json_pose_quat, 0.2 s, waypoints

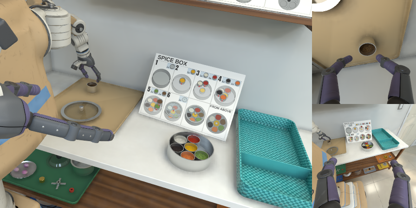R 278 -28 457, 18 86 -47, 96 -25 -8, 126, tips 0 -74 146, 0 74 147. L -145 767 88, 8 34 -94, -98 21 -1, 57, tips 0 37 146, 0 -36 147. Base. Camera 473 -286 659, -21 84 -50, 94 31 12
{"right": {"position": [0.278, -0.028, 0.457], "rotation": [0.342, -0.691, -0.508, -0.384], "gripper": 0.126, "thumb": [0.000, -0.074, 0.146], "index": [0.000, 0.074, 0.147]}, "left": {"position": [-0.145, 0.767, 0.088], "rotation": [0.142, -0.618, 0.766, 0.109], "gripper": 0.057, "thumb": [0.000, 0.037, 0.146], "index": [0.000, -0.036, 0.147]}, "base": [0.000, 0.000, 0.000]}

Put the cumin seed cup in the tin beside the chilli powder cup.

{"right": {"position": [0.278, -0.027, 0.457]}, "left": {"position": [-0.153, 0.771, 0.088], "rotation": [0.140, -0.627, 0.758, 0.116]}}
